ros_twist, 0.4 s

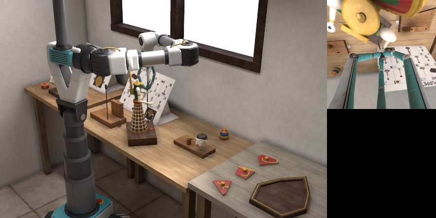R 446 -155 270, 12 9 -99, 73 66 15, 8, tips 0 -8 198, 10 6 201, -11 6 201. Base. Camera -1298 -1364 1104, 77 48 -42, 53 -85 0

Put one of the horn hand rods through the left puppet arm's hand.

twist: {linear: {x: 0.001, y: 0.001, z: 0.000}, angular: {x: 0.00, y: 0.00, z: 0.00}}
gripper: {position: 0.013}
thumb: {thumb_x: 0.000, thumb_y: -0.036, thumb_z: 0.009}
index: {index_x: 0.043, index_y: 0.026, index_z: 0.015}
middle: {middle_x: -0.045, middle_y: 0.028, middle_z: 0.015}
cmd_vel: {linear: {x: 0.000, y: 0.000}, angular: {z: 0.000}}
